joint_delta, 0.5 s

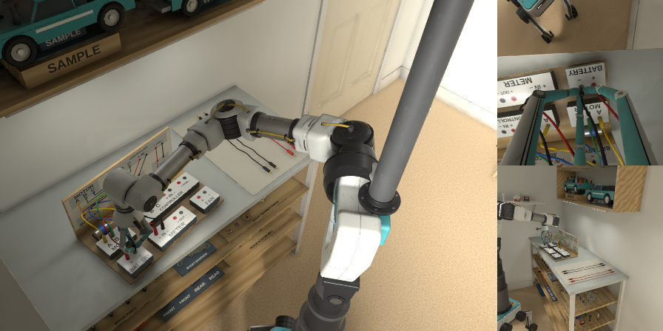R joints 74 27 -88 93 74 -85 45, 610 -66 879, 2 -1 -100, 93 36 2, 6, tips 0 -7 199, 10 7 199, -8 4 198. Torso joints 416. Base. Camera 180 654 2107, 9 -67 -73, -98 -17 4

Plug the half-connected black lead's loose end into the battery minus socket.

R494496500484508502488494t500512496i483489493m514492494 B500500500
